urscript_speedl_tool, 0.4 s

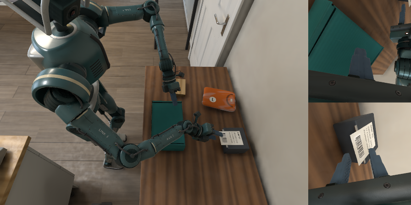R 333 859 366, 87 49 0, 49 -87 1, 36. L 124 810 533, 26 76 -59, 34 -64 -68, 0. Base. Camera 959, 1 83 55, 100 -1 0

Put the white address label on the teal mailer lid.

speedl(in_tool([0.000, 0.015, 0.061, 0.00, 0.00, 0.00]), a=5) # right
rq_move(172) # right
speedl(in_tool([0.000, 0.000, 0.000, 0.00, 0.00, 0.00]), a=5) # left
rq_move(255) # left
set_base([0.000, 0.000, 0.000])
